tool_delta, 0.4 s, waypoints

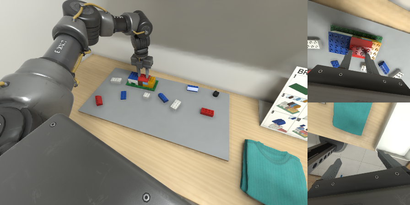R 486 322 -70, 0 100 0, 100 0 10, 110. L -62 513 626, 0 100 1, 95 0 -30, 39. Base. Head 32 51. Camera 606, 0 78 63, 100 0 0

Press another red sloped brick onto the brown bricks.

R501500500500500500500 L484482492500500512499 B500500500
